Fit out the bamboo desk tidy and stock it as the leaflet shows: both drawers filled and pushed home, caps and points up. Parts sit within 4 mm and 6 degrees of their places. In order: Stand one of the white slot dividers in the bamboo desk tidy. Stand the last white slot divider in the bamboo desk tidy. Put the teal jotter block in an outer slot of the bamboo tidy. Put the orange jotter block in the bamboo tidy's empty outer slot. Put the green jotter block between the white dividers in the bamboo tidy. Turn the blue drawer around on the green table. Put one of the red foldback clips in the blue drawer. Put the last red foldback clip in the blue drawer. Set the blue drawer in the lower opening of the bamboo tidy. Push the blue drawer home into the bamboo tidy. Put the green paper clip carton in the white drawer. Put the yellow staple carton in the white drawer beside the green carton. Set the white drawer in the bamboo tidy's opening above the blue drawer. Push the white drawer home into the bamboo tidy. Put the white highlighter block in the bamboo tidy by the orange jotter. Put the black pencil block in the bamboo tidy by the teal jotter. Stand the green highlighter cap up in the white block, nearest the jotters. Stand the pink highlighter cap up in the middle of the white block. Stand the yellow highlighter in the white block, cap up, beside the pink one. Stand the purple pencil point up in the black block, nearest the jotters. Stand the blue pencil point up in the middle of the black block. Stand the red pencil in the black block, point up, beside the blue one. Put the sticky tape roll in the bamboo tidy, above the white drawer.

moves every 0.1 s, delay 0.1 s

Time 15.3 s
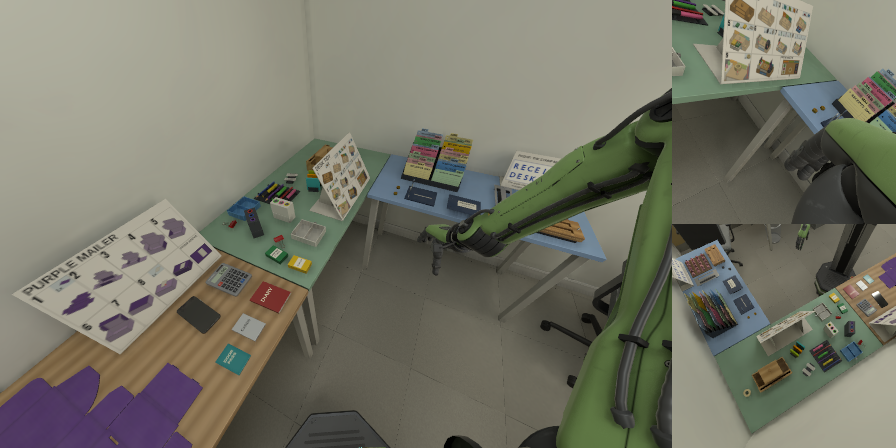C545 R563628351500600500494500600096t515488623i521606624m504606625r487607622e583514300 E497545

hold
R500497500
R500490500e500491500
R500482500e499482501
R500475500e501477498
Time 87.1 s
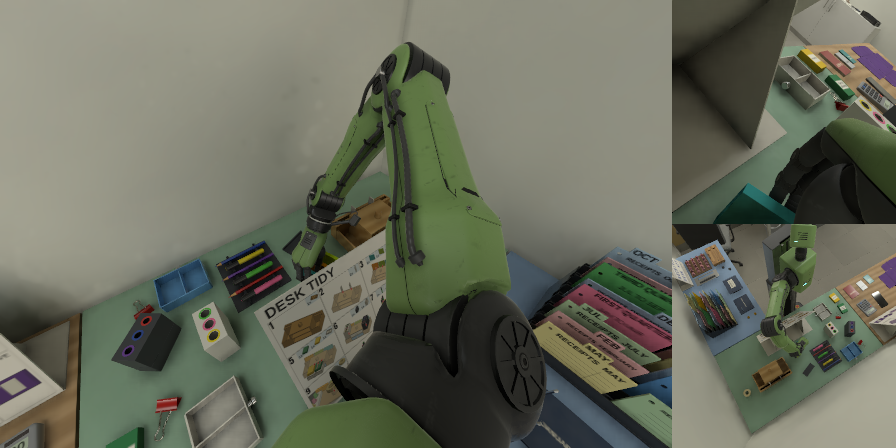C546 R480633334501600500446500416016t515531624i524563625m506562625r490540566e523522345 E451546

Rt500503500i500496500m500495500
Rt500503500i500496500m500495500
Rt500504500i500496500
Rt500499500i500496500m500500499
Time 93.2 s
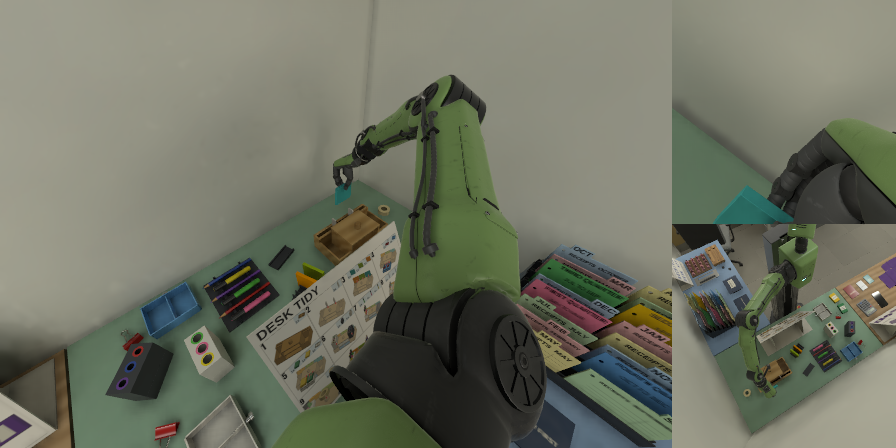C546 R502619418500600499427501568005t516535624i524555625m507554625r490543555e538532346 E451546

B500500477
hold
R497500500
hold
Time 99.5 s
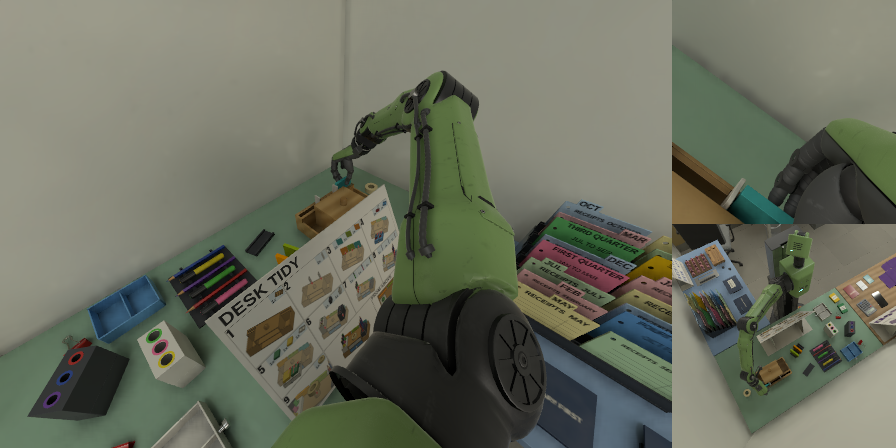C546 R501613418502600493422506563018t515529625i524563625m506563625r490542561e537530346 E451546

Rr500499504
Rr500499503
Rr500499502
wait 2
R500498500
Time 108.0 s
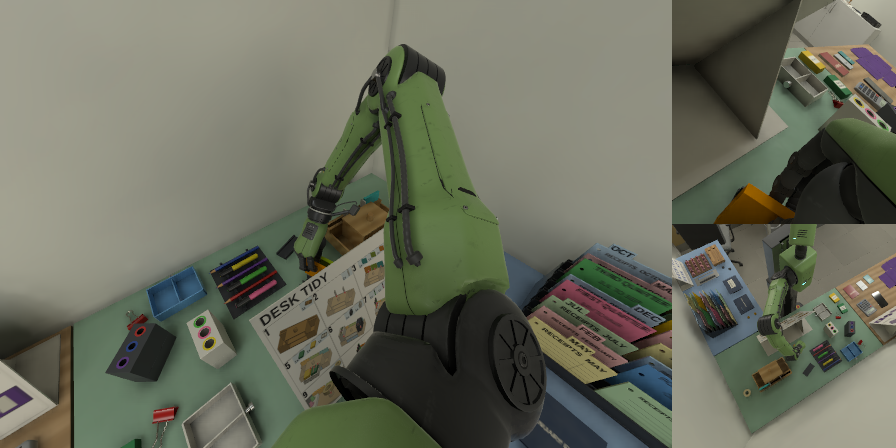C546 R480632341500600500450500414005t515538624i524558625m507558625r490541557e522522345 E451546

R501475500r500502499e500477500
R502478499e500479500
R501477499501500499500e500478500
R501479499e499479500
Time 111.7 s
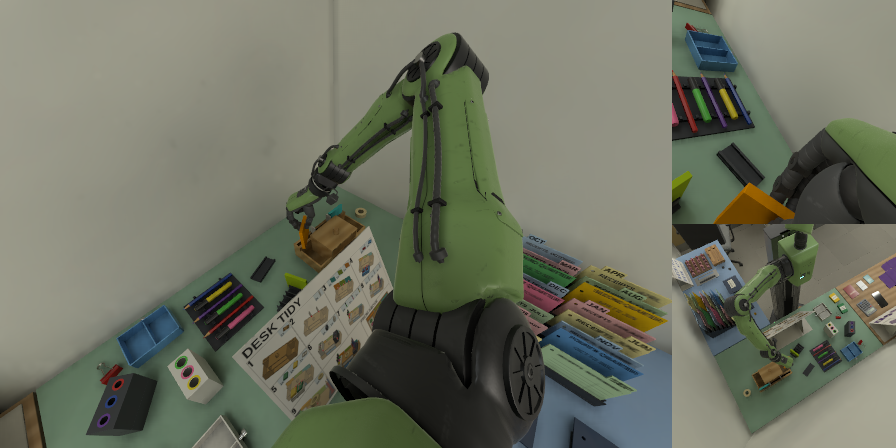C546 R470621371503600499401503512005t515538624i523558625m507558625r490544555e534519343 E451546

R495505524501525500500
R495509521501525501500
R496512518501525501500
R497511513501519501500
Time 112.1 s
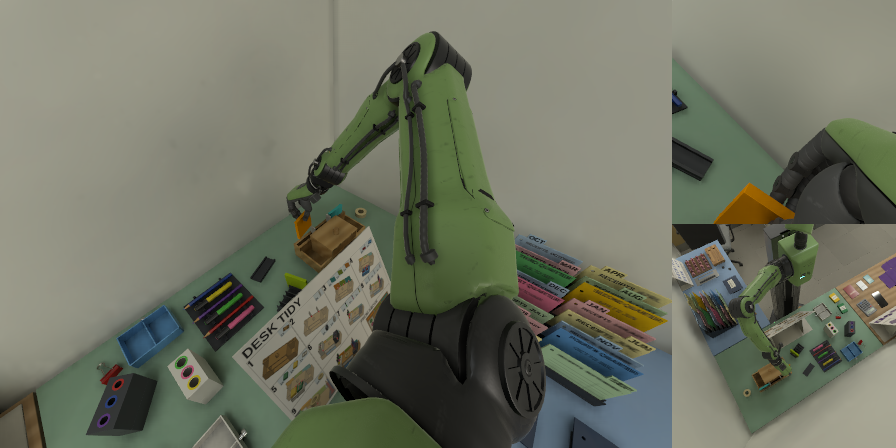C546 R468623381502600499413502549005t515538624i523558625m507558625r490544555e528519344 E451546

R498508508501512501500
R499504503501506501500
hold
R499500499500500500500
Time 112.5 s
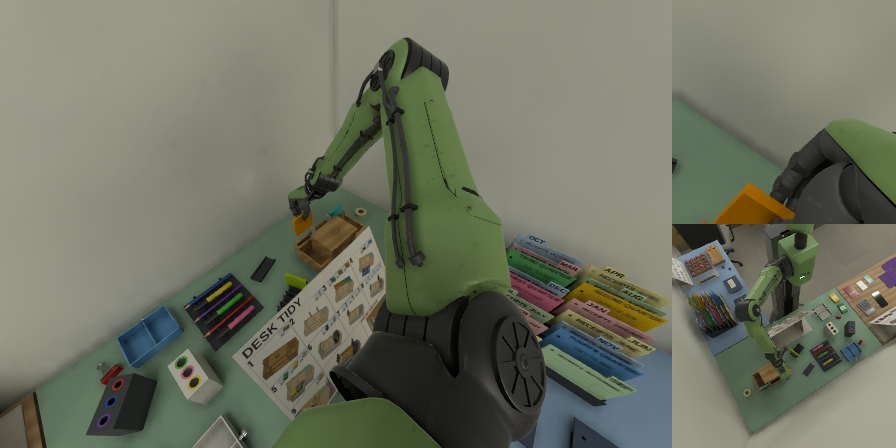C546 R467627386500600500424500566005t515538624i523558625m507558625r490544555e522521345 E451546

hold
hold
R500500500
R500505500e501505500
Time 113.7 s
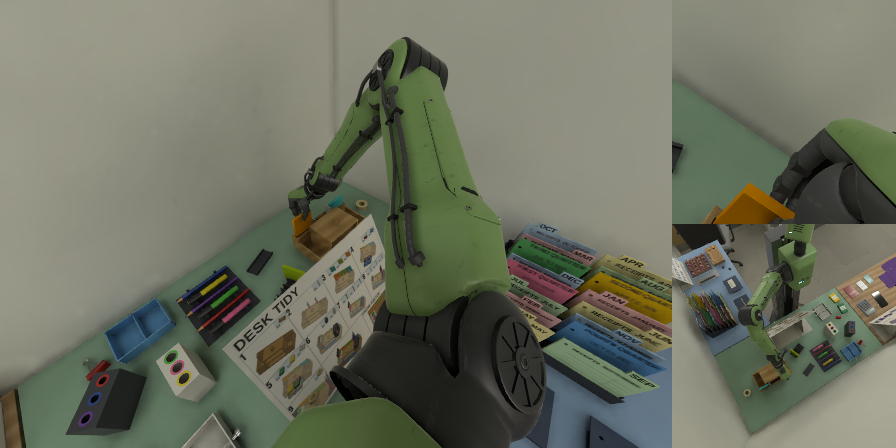C546 R467627386500600500425500566005t515538624i523558625m507558625r490544555e521520345 E451546

hold
hold
hold
R500504499e499504500
R500508500e499509500
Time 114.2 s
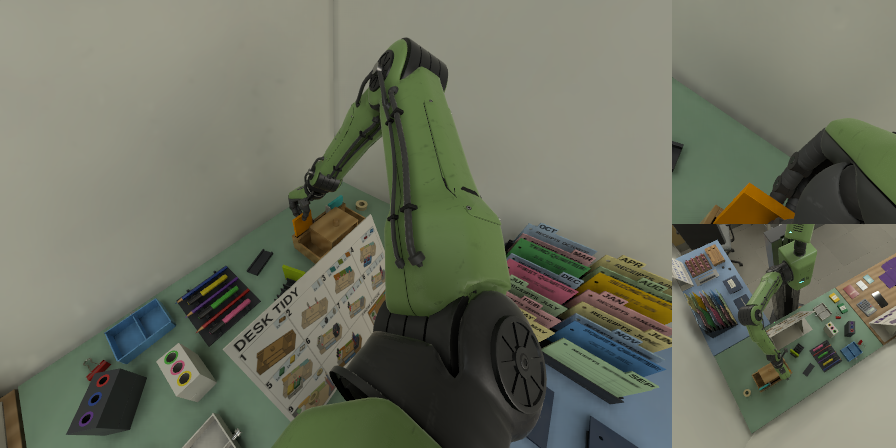C546 R467627386500600500425500566005t515538624i523558625m507558625r490544555e522521345 E451546

R499508500e499509500
R500505500
hold
hold
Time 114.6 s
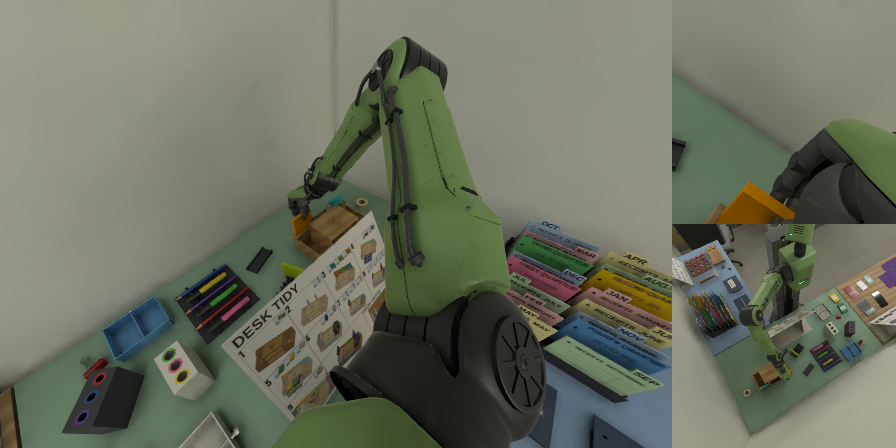C546 R467627386500600500425500566005t516538624i524558625m507558625r490544555e522521345 E451546

R500499499
hold
R499501500
R500507500e499507500
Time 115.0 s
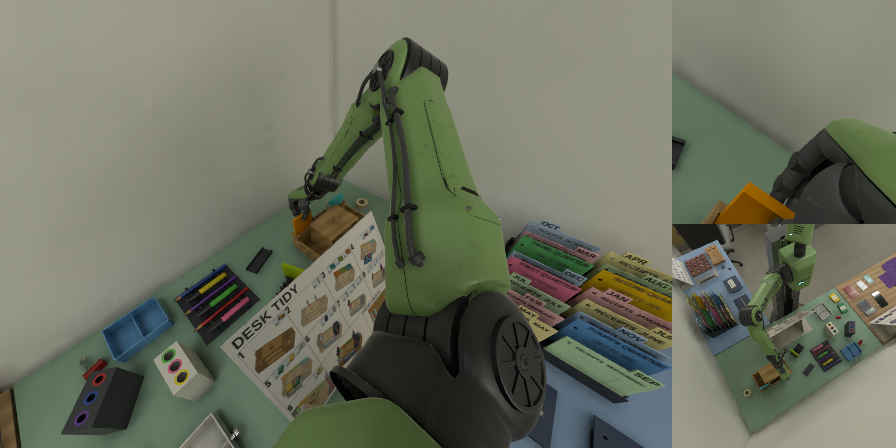C546 R467627386500600500425500566005t516538624i524558625m507558625r490544555e522521345 E451546

R500515500t501512496e500515500
R500518500e500519500
R499515500e499515500
R499508500e499508500
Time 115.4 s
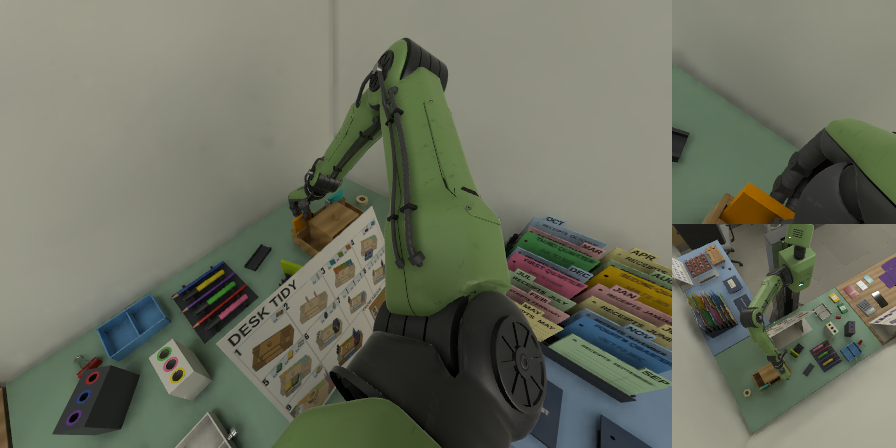C546 R467627385500600500425500566005t516538624i524558625m507558625r490544555e522521345 E451546

hold
hold
hold
hold
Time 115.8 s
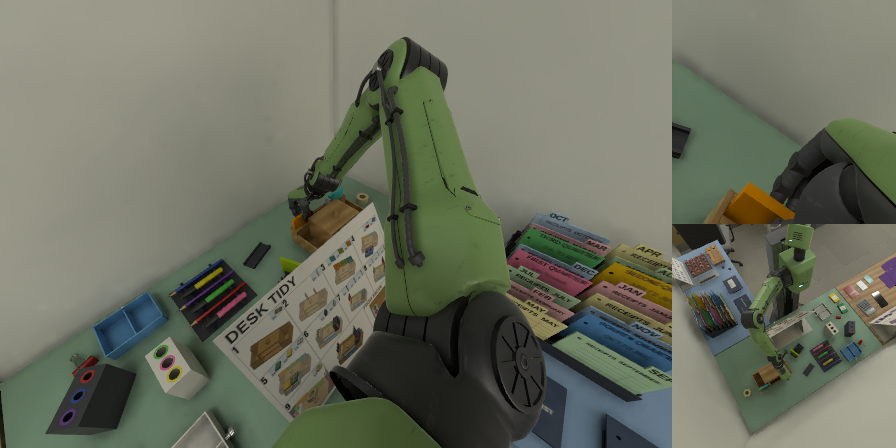C546 R467627386500600500425500566005t516537624i523558625m507558625r490544555e521521345 E451546

Rt500508498i499495499m500496499
Rt500501500i500499500m500499500
Rt500499500i500501500m500501500
Rt500498500i500503500m500503500
Rt500497500i500504500m500504500
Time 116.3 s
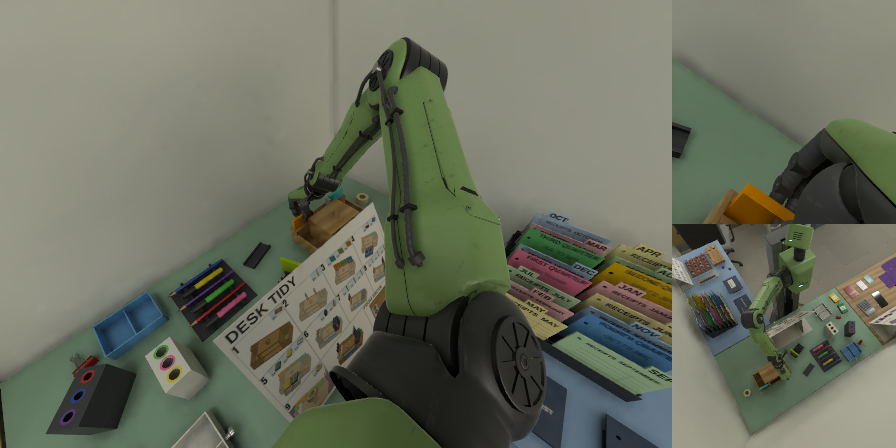C546 R467627386500600500425500566008t515536625i524558625m507558625r490544555e521521345 E451546

R500500500i500504500
Rt500497500i500502500r500499503
Rt500497500m500501500r500499505
Rr500499506
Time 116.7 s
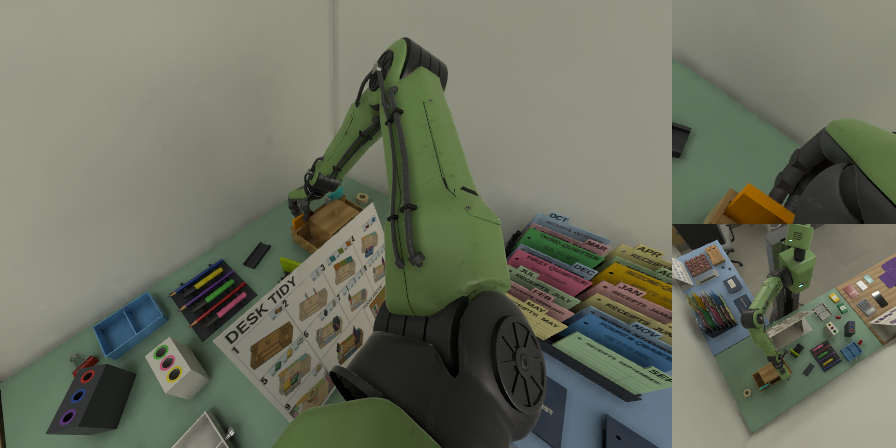C546 R467627386500600500425500566015t515533625i524563625m507562625r490543556e521521345 E451546

Rm500501500r500499505
Ri500501500r500499505
Rr500498504
hold
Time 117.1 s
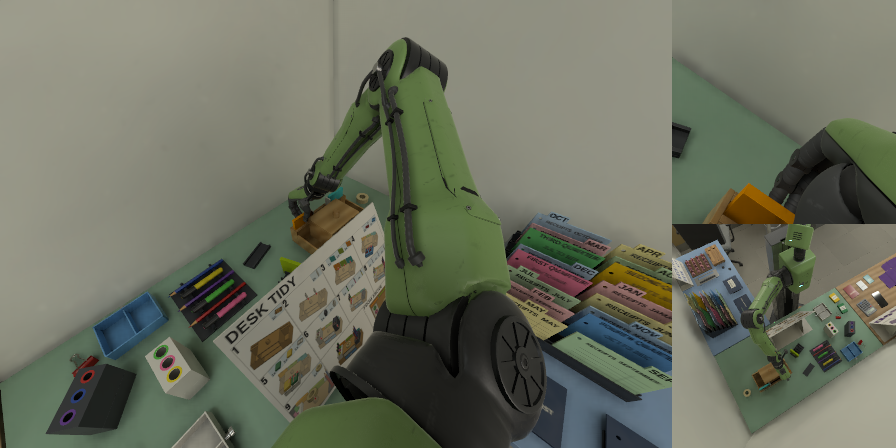C546 R467627386500600500425500566017t515531624i524563625m507563625r490542563e521521345 E451546

hold
R500498500r500500501
R500493500e500493500
R500485500e499485500
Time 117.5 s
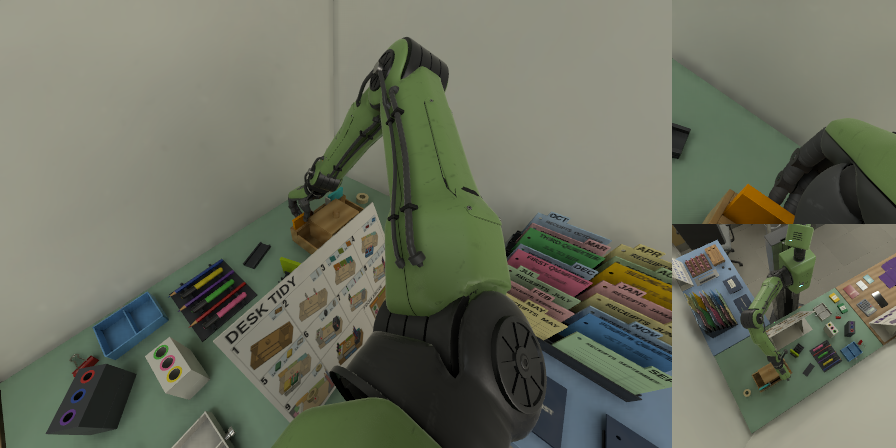C546 R467627386500600500425500566018t515531624i524564625m507563625r490540566e522521345 E451546

R500480499e500480500
R500481499e500481500
R500487499e500487500
R500496500
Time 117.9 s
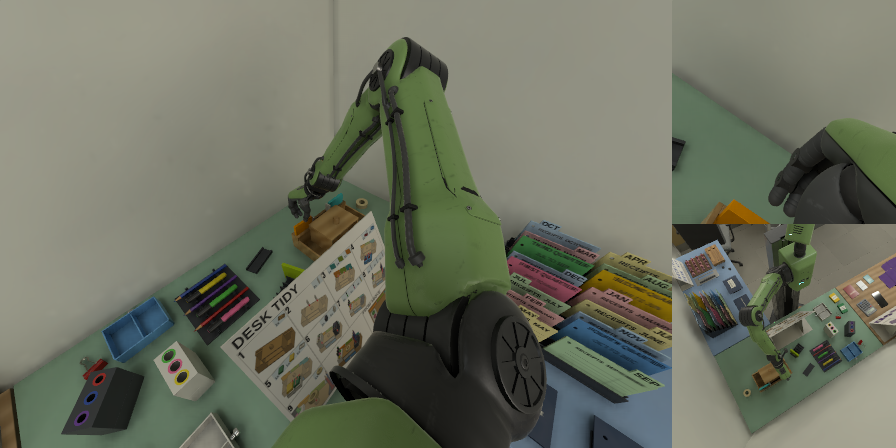C546 R467627386500600500425500566018t515531624i524564625m507563625r490540566e522521345 E451546

hold
hold
hold
hold
B500500504
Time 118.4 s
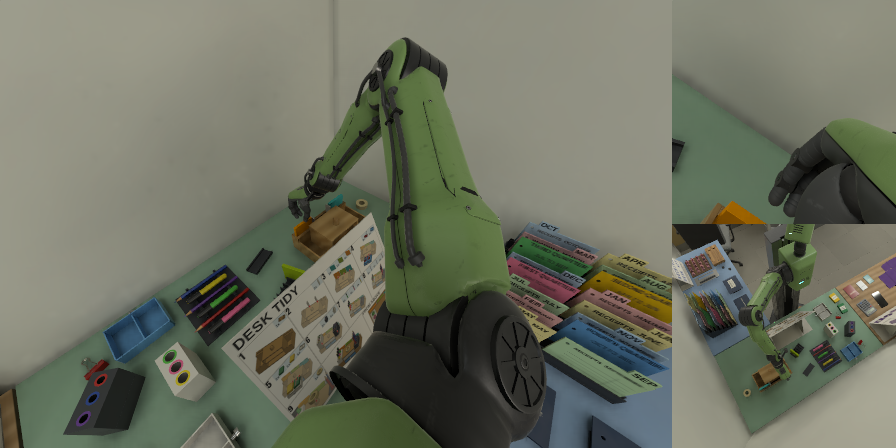C546 R467627386500600500425500566018t515531624i524564625m507563625r490540566e521521345 E451546

B500500517
B500500534
R497500499 B500500545
B500500543
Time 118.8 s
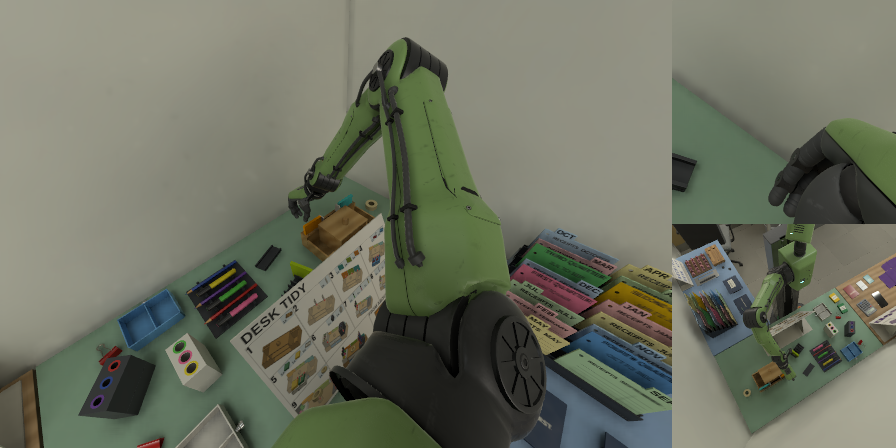C546 R467627386500600500425500566018t515531625i524564625m507563625r490540566e523521344 E451546

B500500530
hold
R503499500
hold
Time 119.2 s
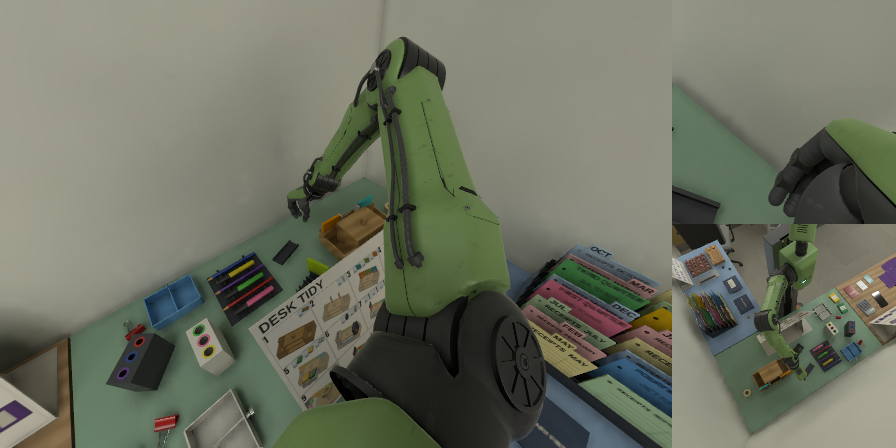C546 R467627385500600500425500566018t515531625i524564625m507563625r490540566e521520345 E451546

hold
R499500500
hold
hold
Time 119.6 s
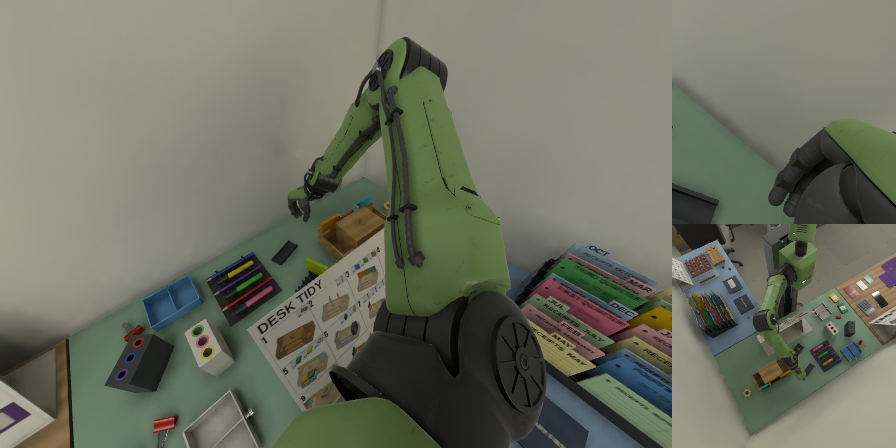C546 R467627386500600500425500566018t515531624i524564625m507563625r490540566e521520345 E451546

R502502494499493497500t500498500i500501500m500502500
R504506487499485494500t500497500i500503500m500503500
R506508481498477491500t500497500
R508509476497470490500
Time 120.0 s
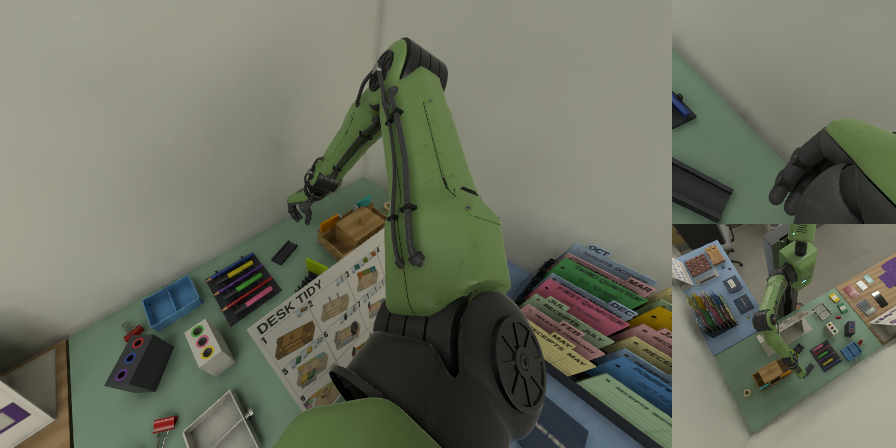C546 R468628383505600499418504557020t515529625i524565625m507565625r490540566e521521345 E451546

R509508474497467491500
R510507474497466492500
R510505474496465494500
R510502475496465497500
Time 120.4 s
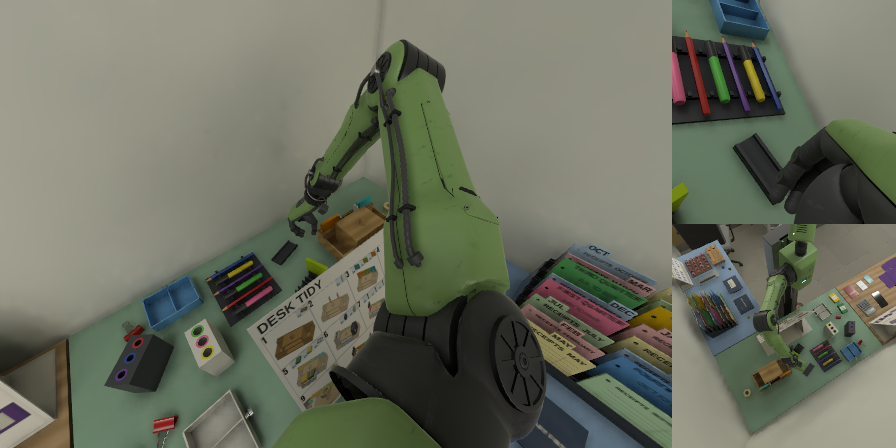C546 R473632371520598502402520506024t515527625i524567625m507566625r490540566e521521345 E451546

R510500476496465499500
R510499477495466501500
R509497477495466503500
R509496477494466505500
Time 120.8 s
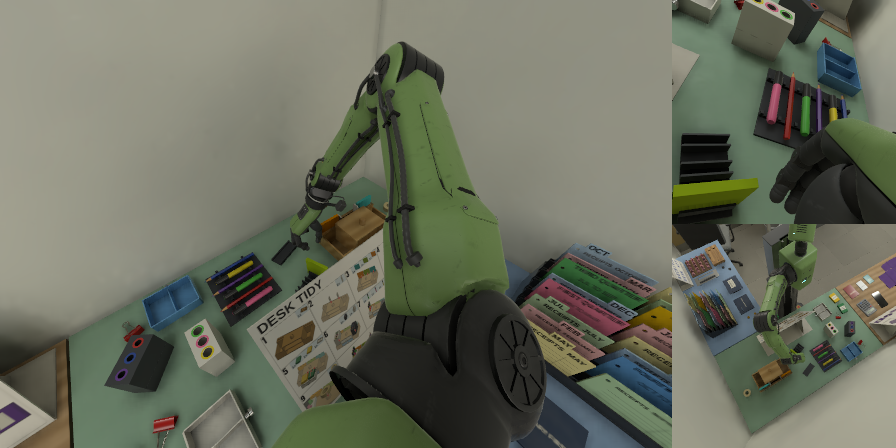C546 R477632361519598506410520460024t515527625i524567625m507566625r490540566e521522345 E451546

R509495477494466507500
R508494479494468508500
R506494484494476507500
R504495490496485505500
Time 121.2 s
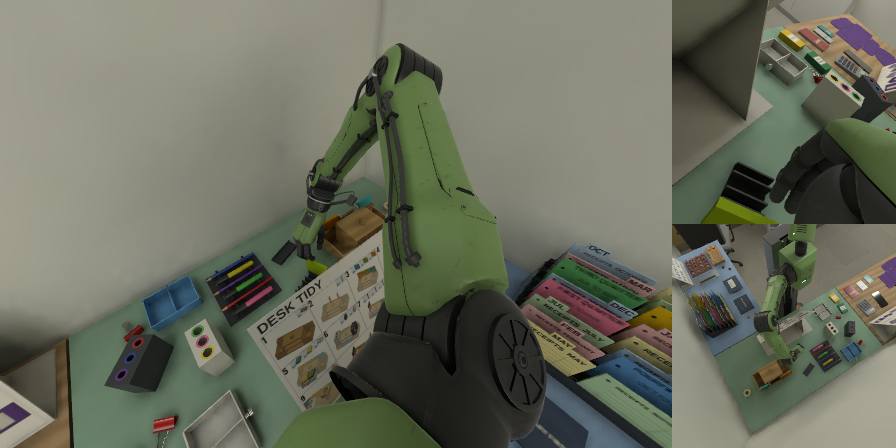C546 R480630351505600503444505417024t515527625i524567625m507566625r490540566e520522345 E451546

R502497495498492503500
hold
hold
R500501500
R500505500e500505500
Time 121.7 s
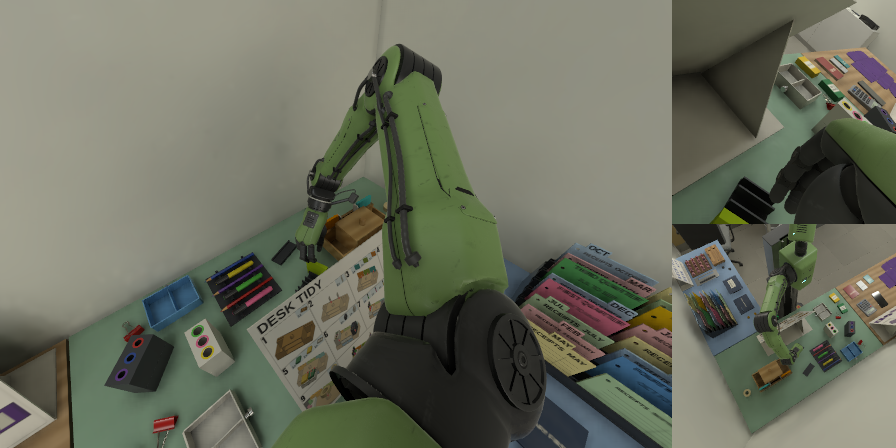C546 R481629349500600500453500412024t515527625i524567625m507566625r490540566e520522345 E451546

R500513500e500513500
R500521500e500520500
R499524500e500523500
R499524500e500522500
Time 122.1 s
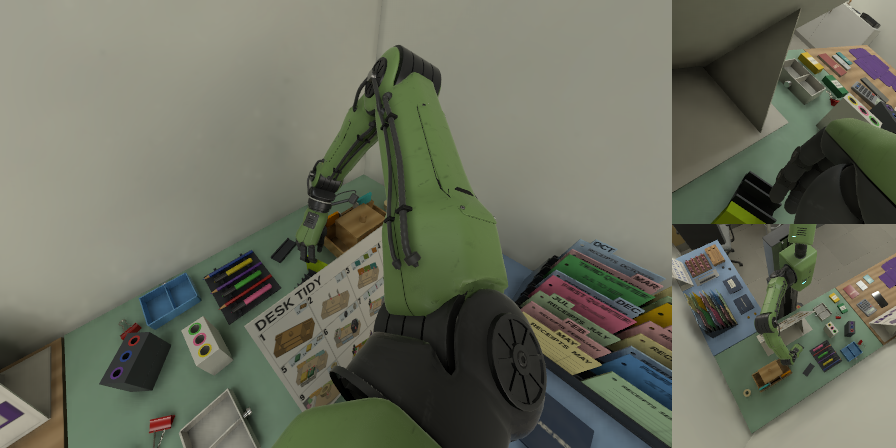C546 R481630349501600501453501412024t515527625i524567625m507566625r490540566e520524346 E451546

R499519500e501521500
R499511500e501513500
hold
hold
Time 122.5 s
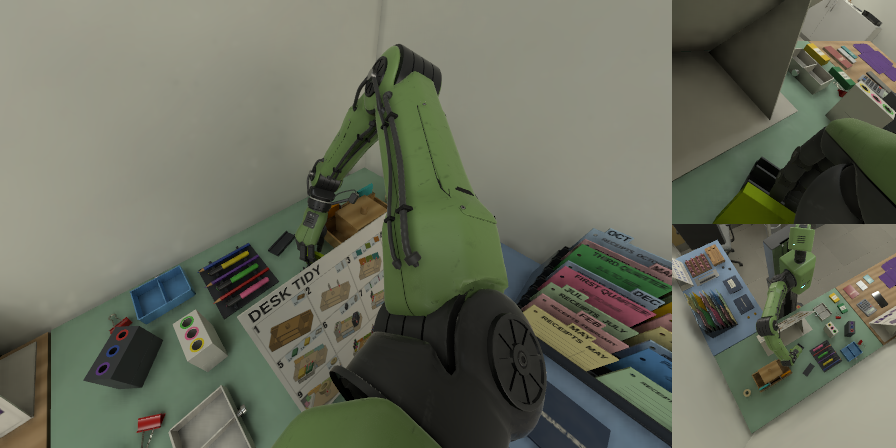C546 R481629349501600500453501412024t515527625i524567625m507566625r490540566e520522345 E451546

hold
hold
hold
Rt500506500i500495500m500495500
hold
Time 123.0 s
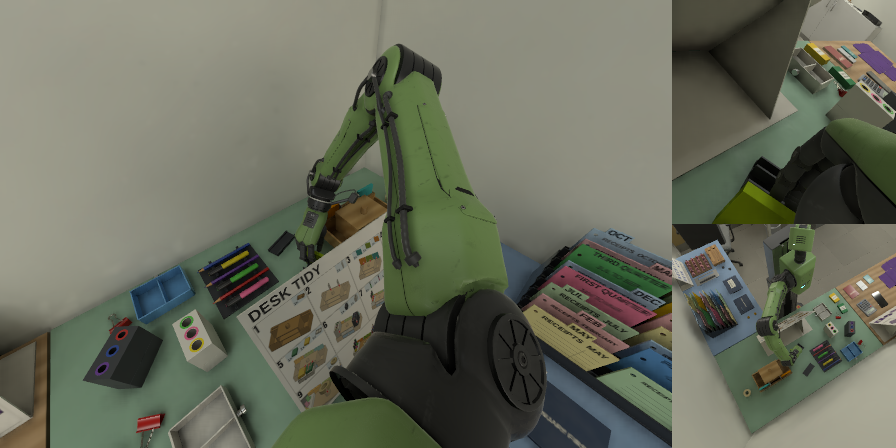C546 R481629349501600500453501412024t515528625i524566625m507566625r490540566e520522345 E451546

Rt500506500i500495500m500495500
Rt500505500i500495500m500495500
Rt500505500i500495500m500495500
Rt500505500i500495500m500495500
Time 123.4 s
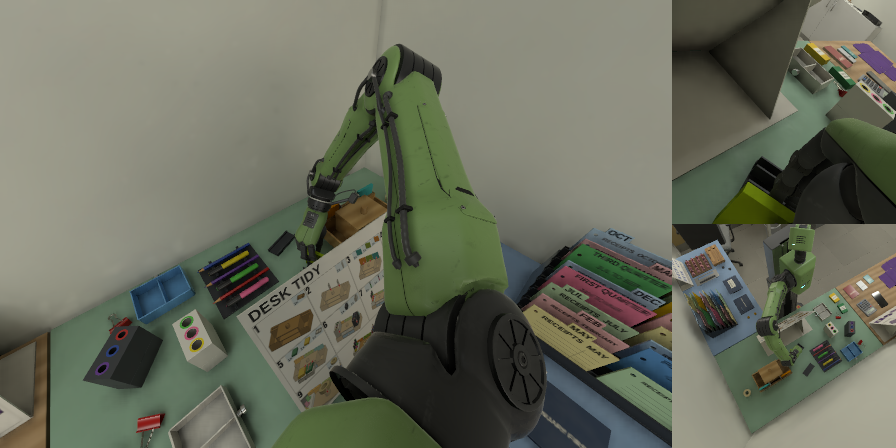C546 R481629349501600500453501412010t515535625i524560626m507559625r490540566e520522345 E451546

Rt500501500i500494500m499499500
Rt500505498i500498499m499498499
Rt501510496i499497498m499496497r500500498
Rt502516494i498495497m500493497r500500497
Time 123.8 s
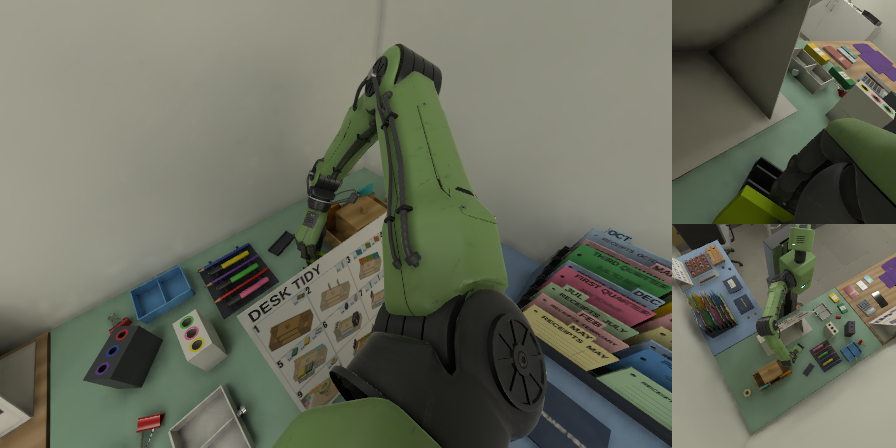C546 R481629349501600500453501412007t515535625i524557626m506558626r490540566e520522345 E451546

Ri498493498
Rt501514495r500500497
Rm499493497r500500497
Ri499493497
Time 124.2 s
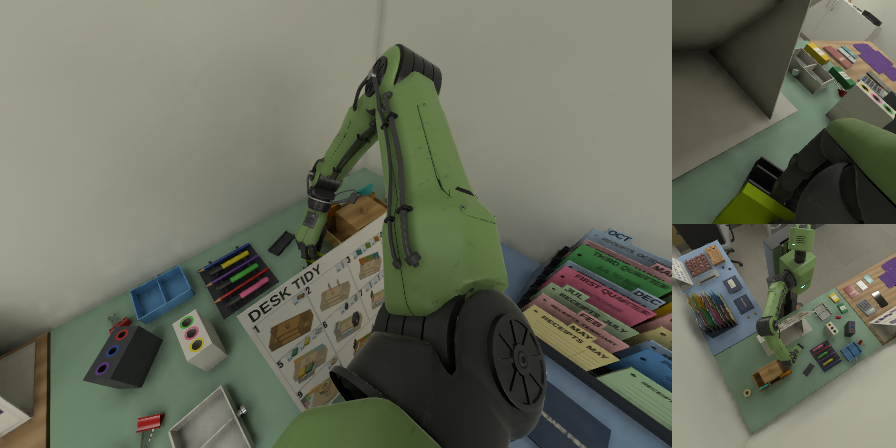C546 R481629349501600500453501412005t515537624i523557626m507557625r490540563e520522345 E451546

Rr500500497
R500498500
R500492500e500492500
R500483500r500501497e500483500
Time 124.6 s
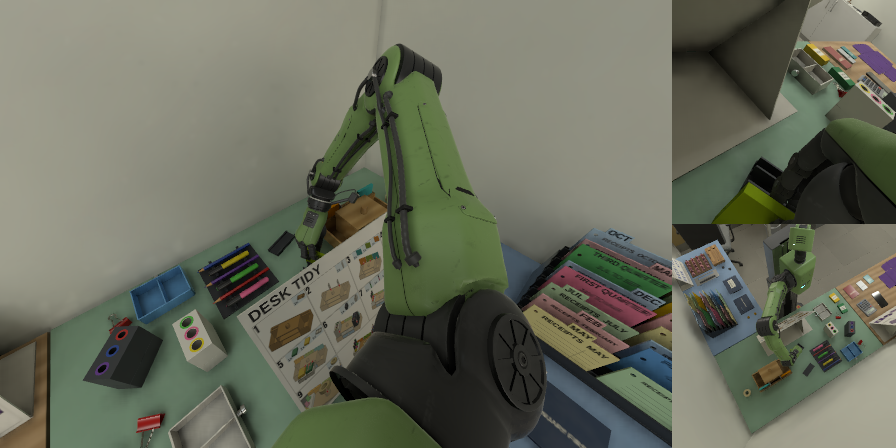C546 R481629349501600500453500412005t515537624i524557625m506557625r490540559e520522345 E451546

R500476499e501478500
R501473499e502477500
R501474500r500501499e501477500
R501475500e501477500
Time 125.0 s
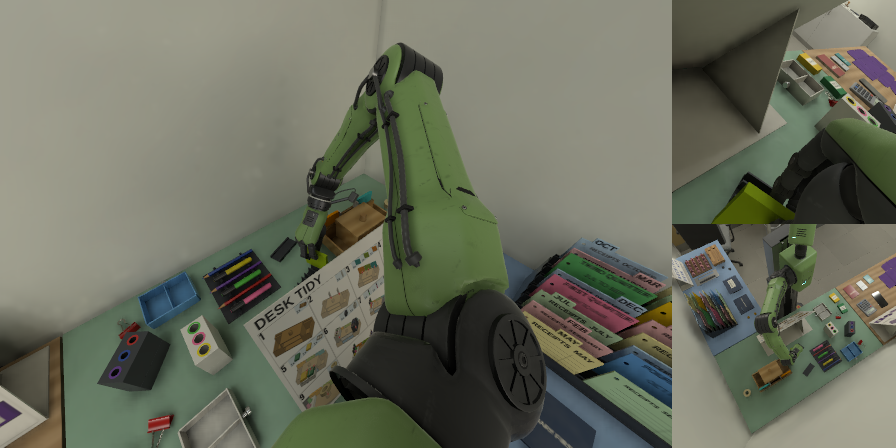C546 R481628349500600500453500412005t515537624i524557625m506557625r490541556e520523345 E451546

R501477499e500478500
R501481499e499480500
R501489499e499486501
hold
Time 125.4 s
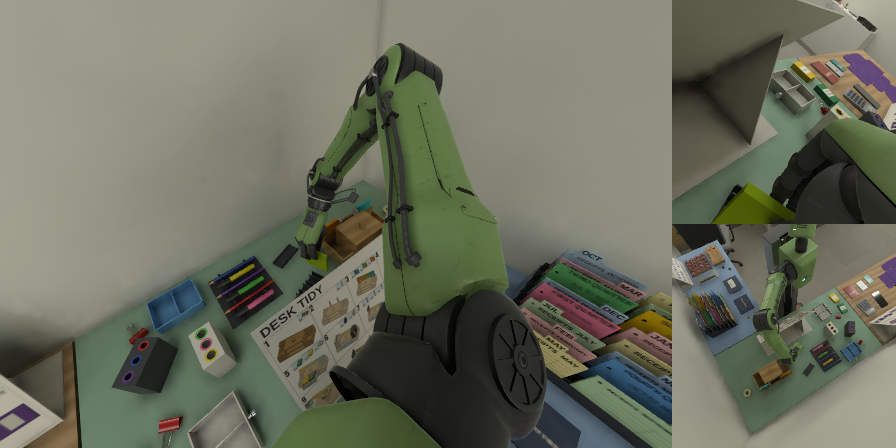C546 R481629349500600500453500412005t515537624i524557625m506557625r490542556e520522345 E451546

hold
hold
hold
hold
B500500495
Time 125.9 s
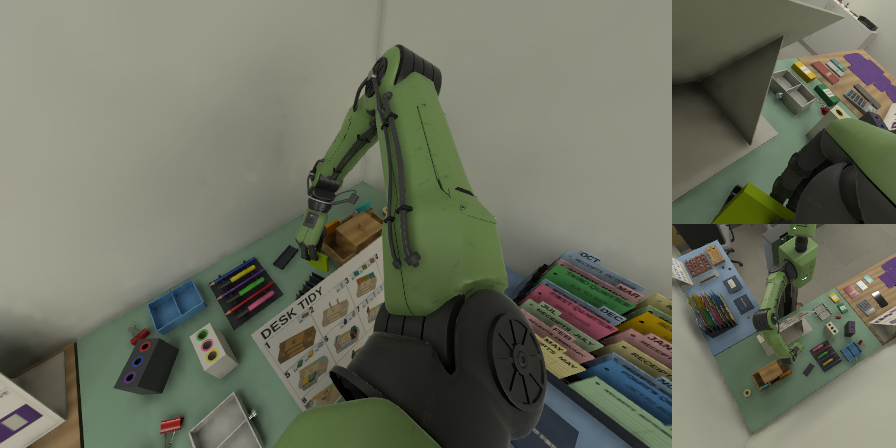C546 R481629349501600500453501412005t515537624i524557625m506557625r490542556e520522345 E451546

B500500481
B500500462
B500500450
R502500500 B500500449
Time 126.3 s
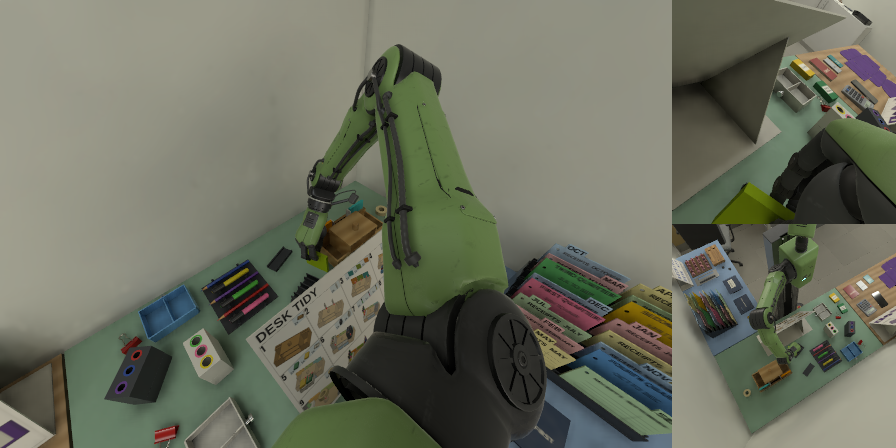C546 R481629349501600500453501412005t515537624i524557625m506557625r490542556e523522345 E451546

B500500459
B500500477
R498499500t500513496r500501500
hold
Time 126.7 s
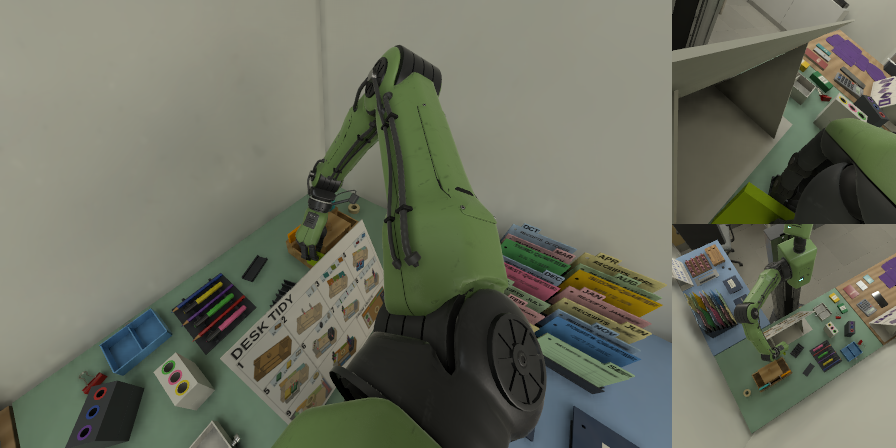C546 R481629349500600500453500412005t515537624i524557625m506557625r490542556e520523345 E451546

hold
hold
hold
R499497504500505500500
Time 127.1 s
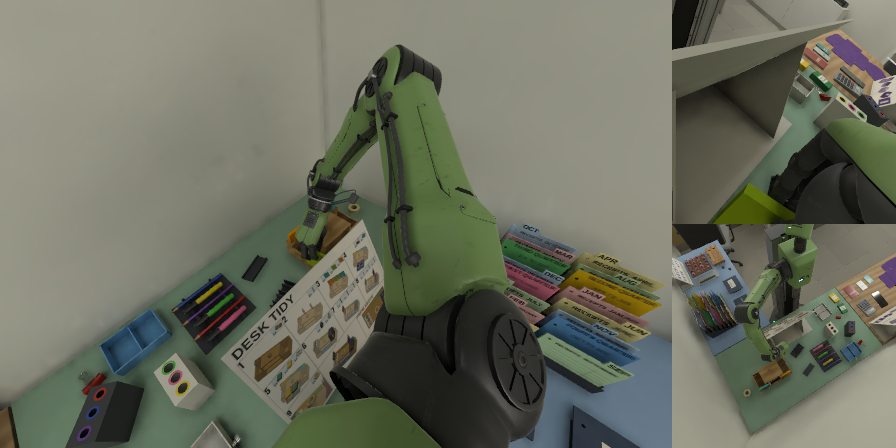C546 R481629349501600500453501412005t514537624i524557625m506557625r490543556e520522345 E451546

R497493509501512500500
R496490514501519500500
R495488518501523500500
R494487522501525500500
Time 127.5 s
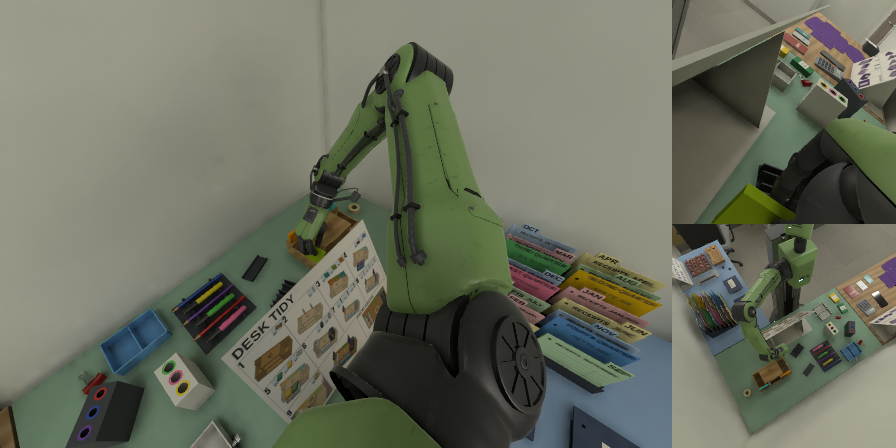C546 R480627353501600501439501421005t514537624i524557625m506557625r490543556e525522345 E451546

R493487523501526500500
R493489525501526500500
R494490526501525500500
R495490527500525500500
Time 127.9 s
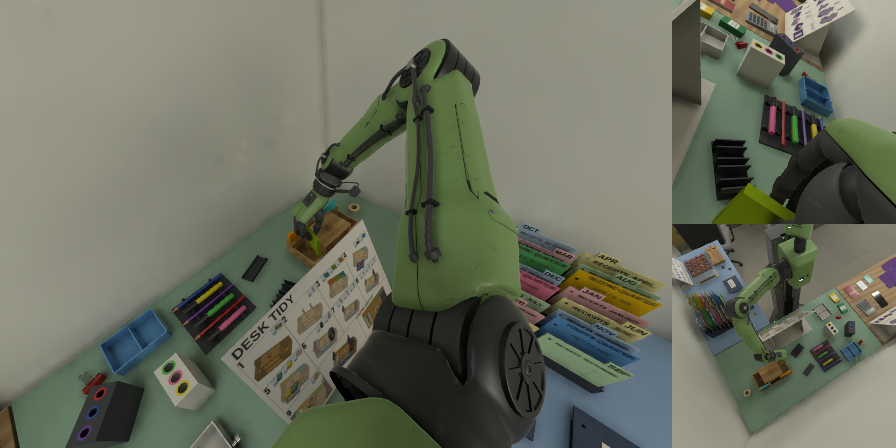C546 R477621363502600502413502450005t514537624i524557625m506557625r490543556e533521344 E451546

R495491528500526501500
R496492529501526501500
R496493530501525501500
R497495530501525500500
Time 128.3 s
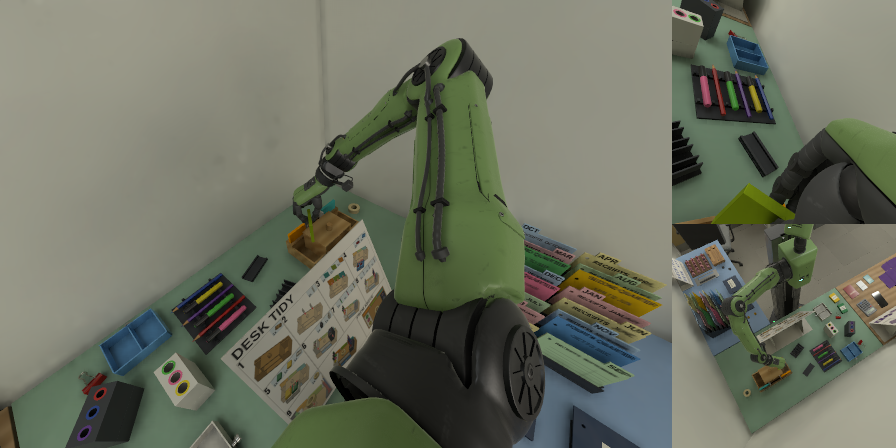C546 R475618375502600501401502487005t514537624i524557625m506557625r490543556e537521343 E451546

R498497530500525500500
R498499529500526501500
R499501529501526501500
R499504528501525501500
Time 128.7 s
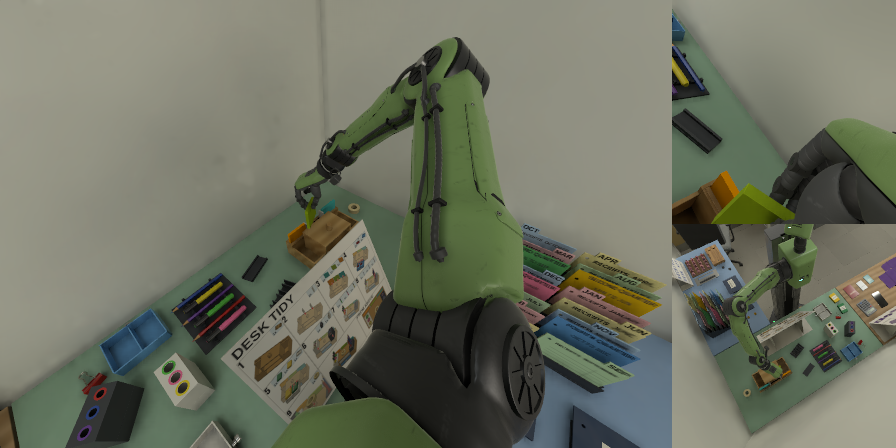C546 R474616388501600501404501526005t514537624i524557625m506557625r490543556e535521343 E451546

R499507525501524501500
R498507518501519501500
R499505512501513501500
R500502506
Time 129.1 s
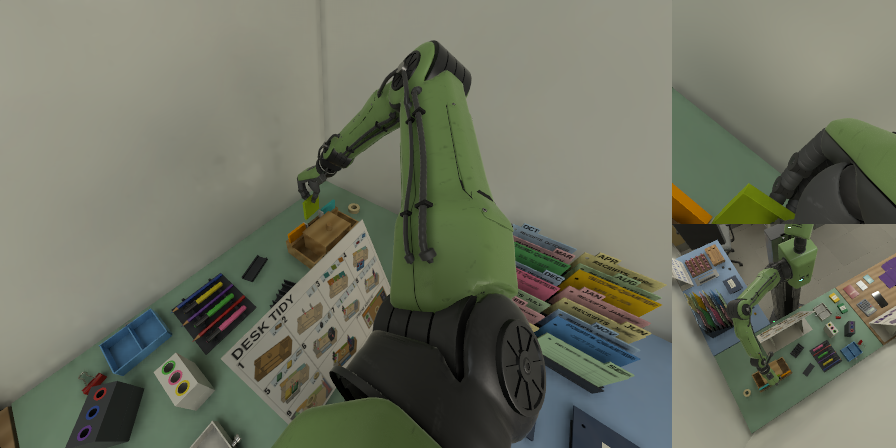C546 R474618399500600501418499558005t514537624i524557625m506557625r490543556e529522345 E451546

hold
R500500500500500500500
hold
hold
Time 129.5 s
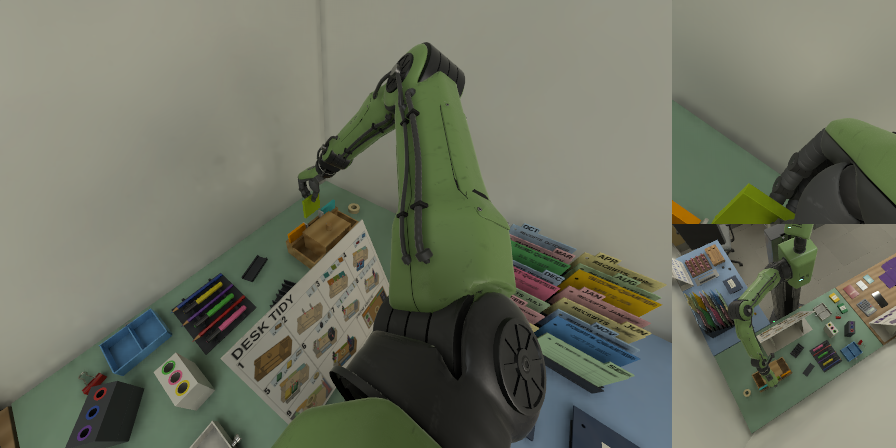C546 R474619401500600502422499562005t514537624i524557625m506557625r490543556e528522345 E451546

R500505499501502499500
R500510498501503499500
R500508498
hold
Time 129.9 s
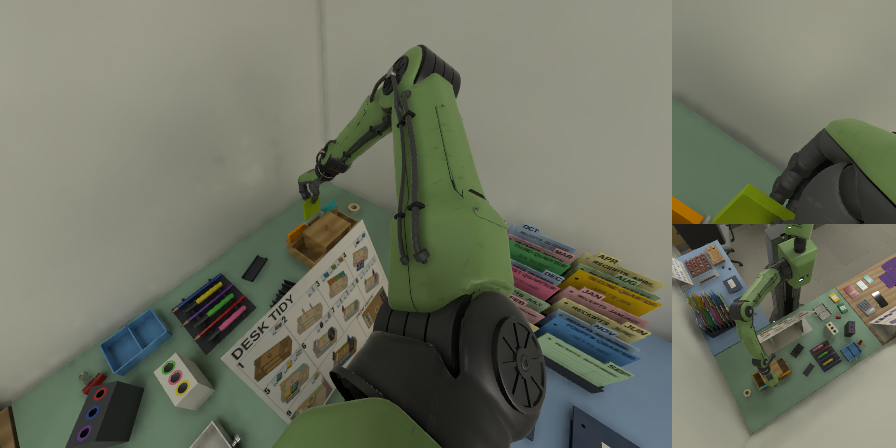C546 R474621400501600502423499564005t514537624i524557625m506557625r490543556e527523345 E451546

hold
R500499500500500500500
R499500500
R499505500e500505500
R500513500e501513500
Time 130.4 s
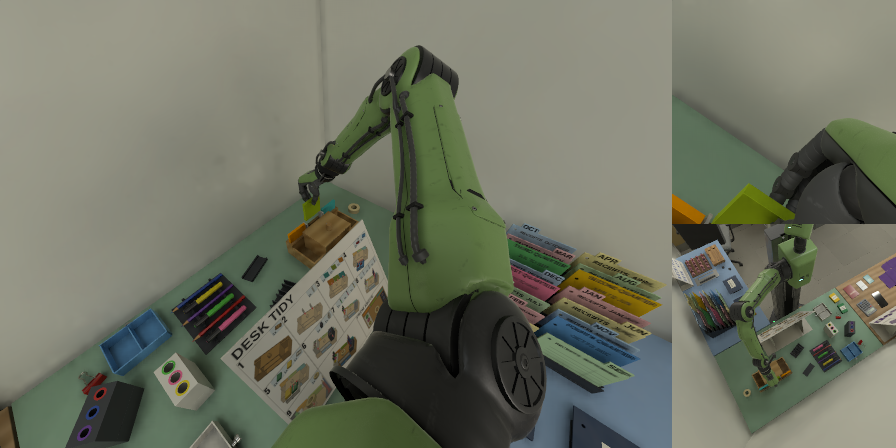C546 R474622400501600502423499564005t514537624i524557625m506557625r490543556e526523345 E451546

R500519500e500519500
R500521500e499521500
R499518500e500518500
R499510500e500511500
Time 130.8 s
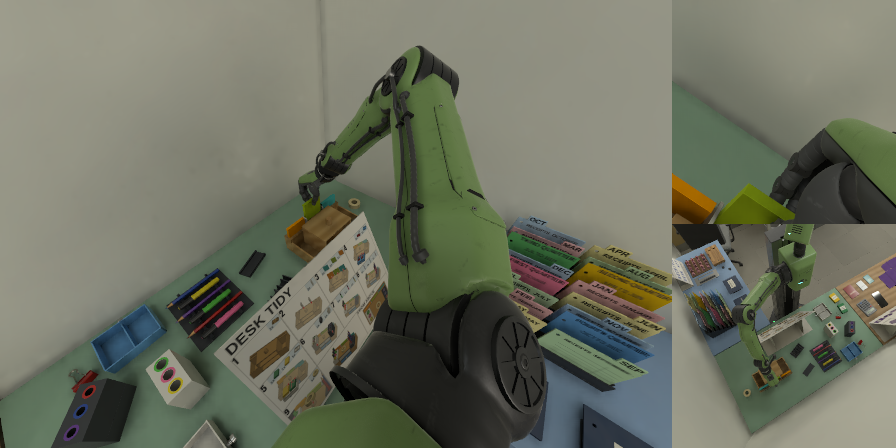C546 R474622400501600502423499564005t514537624i524557625m506557625r490543556e526522345 E451546

hold
hold
hold
hold
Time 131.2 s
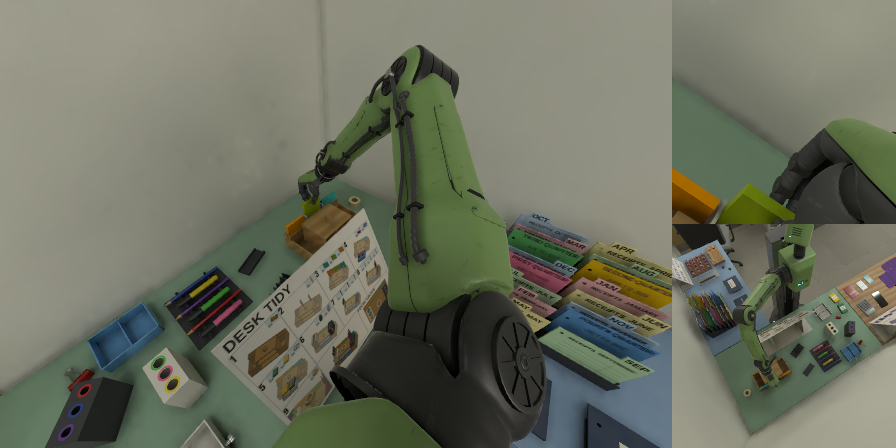C546 R474622400501600502423499564005t514537624i524557625m506557625r490543556e526523345 E451546

R501500501i498493497m500492496
hold
hold
R500500500
hold
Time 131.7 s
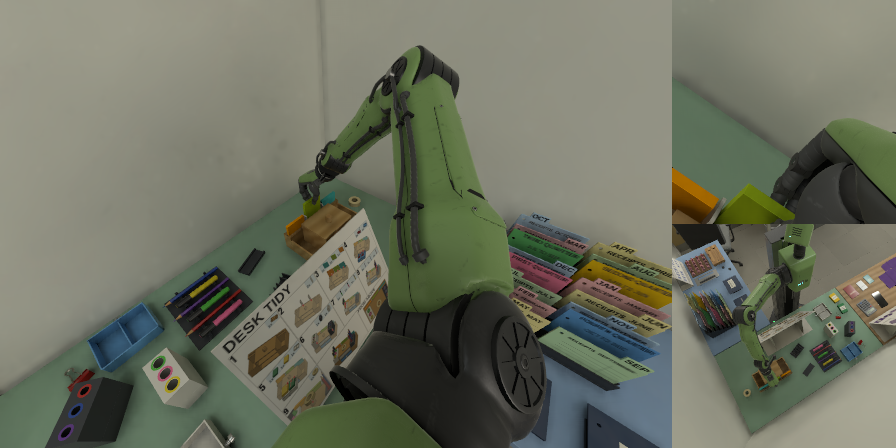C546 R474622400501600502423499564005t514537624i523557625m506557625r490543556e526523345 E451546

hold
R500500500501500500500
R500500500502500500500
hold
hold
